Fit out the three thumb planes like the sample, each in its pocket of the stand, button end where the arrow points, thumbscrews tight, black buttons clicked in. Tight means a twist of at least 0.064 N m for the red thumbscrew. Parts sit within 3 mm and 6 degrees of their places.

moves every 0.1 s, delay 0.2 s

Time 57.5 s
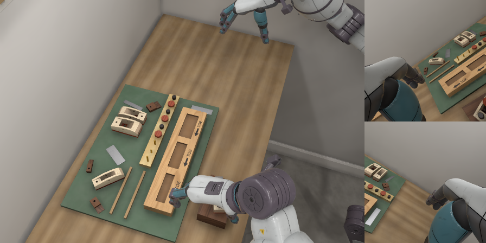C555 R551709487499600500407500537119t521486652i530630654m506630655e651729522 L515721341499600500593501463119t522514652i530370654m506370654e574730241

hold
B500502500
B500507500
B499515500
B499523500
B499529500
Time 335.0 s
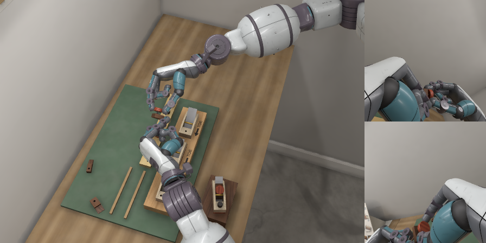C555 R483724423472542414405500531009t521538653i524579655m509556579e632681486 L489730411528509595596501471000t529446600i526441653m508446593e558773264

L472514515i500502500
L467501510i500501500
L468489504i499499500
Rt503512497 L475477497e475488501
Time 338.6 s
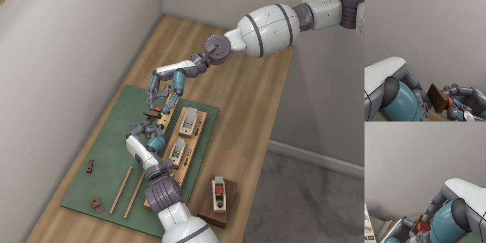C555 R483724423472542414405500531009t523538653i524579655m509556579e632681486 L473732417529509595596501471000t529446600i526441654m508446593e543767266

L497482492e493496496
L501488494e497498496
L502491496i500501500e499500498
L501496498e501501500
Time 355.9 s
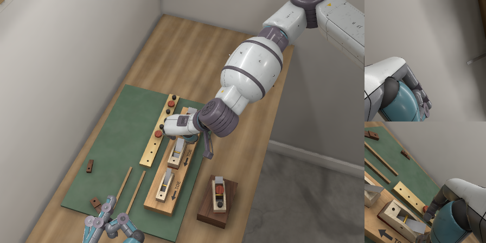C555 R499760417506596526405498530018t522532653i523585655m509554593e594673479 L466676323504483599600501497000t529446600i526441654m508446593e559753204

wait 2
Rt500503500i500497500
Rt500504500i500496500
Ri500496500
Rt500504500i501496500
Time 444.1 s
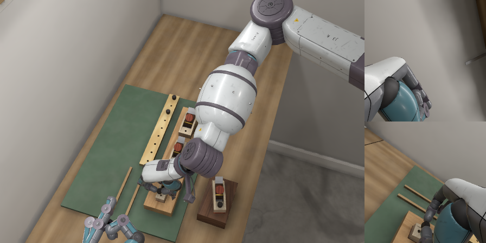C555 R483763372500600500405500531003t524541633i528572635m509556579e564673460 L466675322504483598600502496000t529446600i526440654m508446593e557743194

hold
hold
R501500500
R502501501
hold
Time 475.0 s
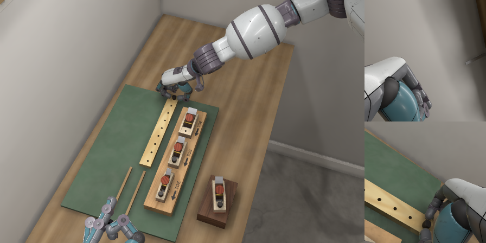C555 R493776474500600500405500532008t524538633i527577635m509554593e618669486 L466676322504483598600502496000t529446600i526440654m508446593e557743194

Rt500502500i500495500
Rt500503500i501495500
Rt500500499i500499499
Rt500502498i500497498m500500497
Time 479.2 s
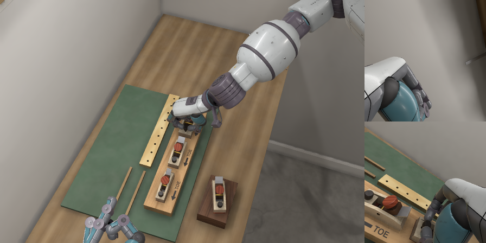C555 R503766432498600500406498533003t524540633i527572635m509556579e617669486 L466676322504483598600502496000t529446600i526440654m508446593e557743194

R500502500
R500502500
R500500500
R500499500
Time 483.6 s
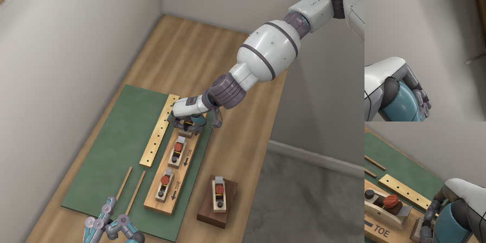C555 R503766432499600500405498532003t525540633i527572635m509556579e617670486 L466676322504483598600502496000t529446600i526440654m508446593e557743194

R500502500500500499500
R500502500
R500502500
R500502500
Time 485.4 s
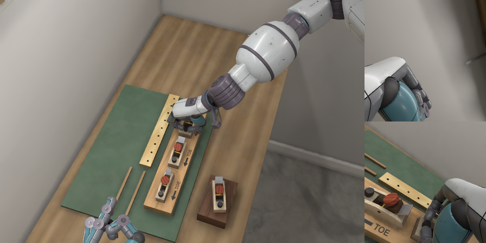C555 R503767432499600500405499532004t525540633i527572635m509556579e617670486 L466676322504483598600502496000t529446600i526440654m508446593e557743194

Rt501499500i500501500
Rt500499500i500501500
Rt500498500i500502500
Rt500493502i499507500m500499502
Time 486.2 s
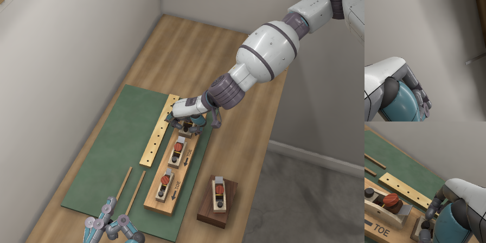C555 R503767432499600500405499532014t525534634i526581635m509554584e617670486 L466676322504483598600502496000t529446600i526440654m508446593e557743194

R501498501t498498500m500500506
R500495501m500500504
R499492500t499501500
R499490499t500503500
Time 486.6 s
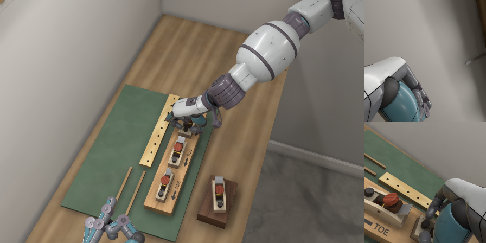C555 R503767432499600500405499532016t524532633i526581635m509555592e617670486 L466676322504483598600502496000t529446600i526440654m508446593e557743194

R500490500t501504500
R500493500
hold
hold
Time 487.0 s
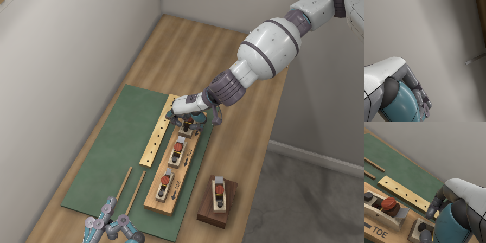C555 R503763432499600500405499532012t524535633i526581635m509554593e618669486 L466675322504483598600502496000t529446600i526440654m508446593e557743194

R495499501
R491499502
R488500502
R489503502500500501500
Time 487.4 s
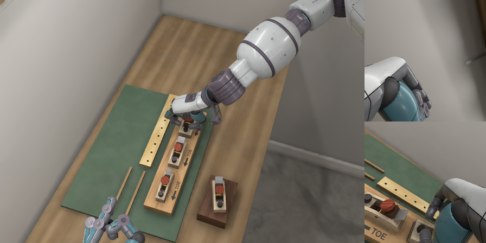C555 R501762432499600500405499532012t524536633i526581635m509554593e617669486 L466675322504483598600502496000t529446600i526440654m508446593e557743194

R492505502
R497507501
R500508500
R501508500
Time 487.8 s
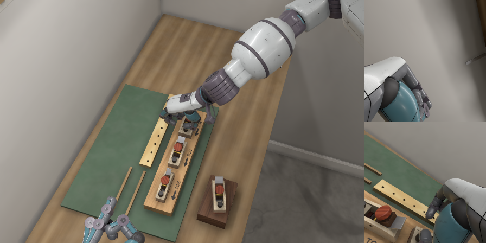C555 R498764433499600500405499532012t524536633i526581635m509554593e615670485 L466676322504483598600502496000t529446600i526440654m508446593e557743194

R501509500
R500509500e497501499
hold
Rt501498503
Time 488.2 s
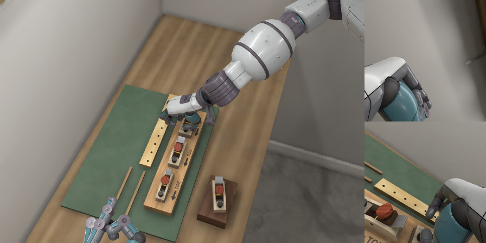C555 R498765433498600500405499532011t524537631i526581635m509554593e614670485 L466675322504483598600502496000t529446600i526440654m508446593e558743194

hold
hold
R500504501
R500499501t502498504
R501490500
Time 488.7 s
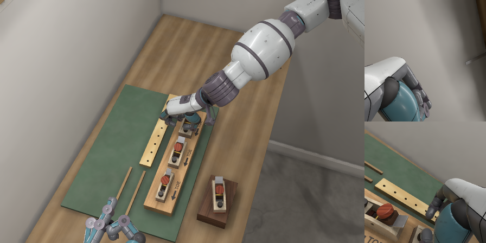C555 R498765433499600500405499532011t523537631i526581635m509554593e614669485 L466676322504483598600502496000t529446600i526440654m508446593e558743194

R504479499t502497503
R509465495t500499500e512485503
R515457491t499501499e515481504
R519452488e518480504
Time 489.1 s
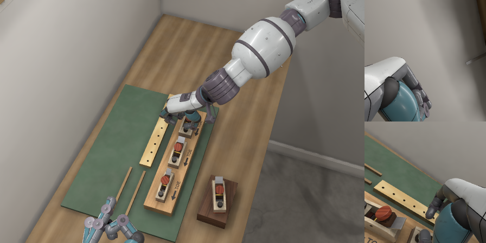C555 R500757432498600500405498532013t525534635i526581635m509554593e617667486 L466675322504483598600502496000t529446600i526440654m508446593e557743194

R521451487t499501499e519481503
R522448487e520481502
R523449487e520482502
R523452486e517483501
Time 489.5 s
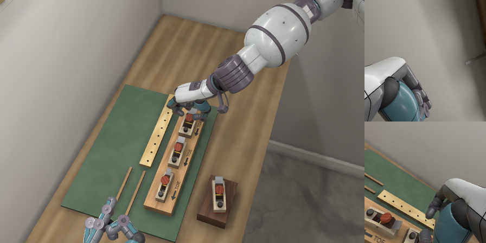C555 R507740428497600501405497532012t524535634i526581635m509554593e625659487 L466675322504483598600502496000t529446600i526440654m508446593e557743194

R522455487e515484500
R517464489
R512477493
R506489496
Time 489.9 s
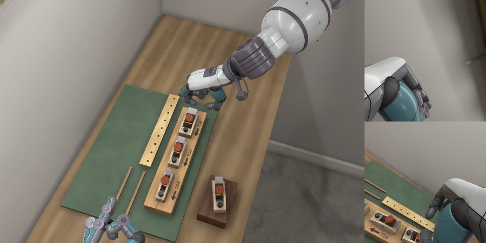C555 R516720422497600501405497532012t524536633i526581635m509554593e632653488 L466675322504483598600502496000t529446600i526440654m508446593e557743194

hold
hold
hold
hold
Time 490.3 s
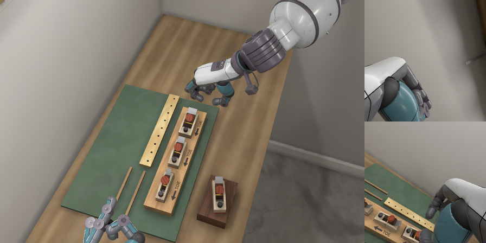C555 R519716421498600500405498532012t524536633i526581635m509554593e633652488 L466676322504483598600502496000t529446600i526440654m508446593e557743194

hold
hold
hold
hold
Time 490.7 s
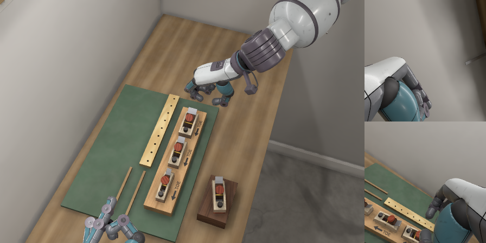C555 R519716421498600500405498532012t524536633i526581635m509554593e633652488 L466675322504483598600502496000t529446600i526440654m508446593e557743194

hold
hold
hold
hold
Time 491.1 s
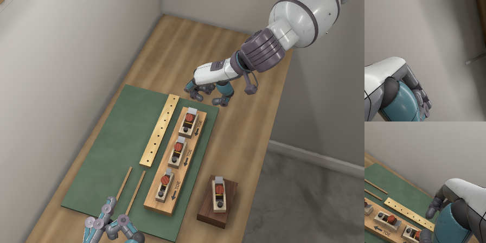C555 R519716421498600500405498532012t524536633i526581635m509554593e633652488 L466675322504483598600502496000t529446600i526440654m508446593e557743194

done
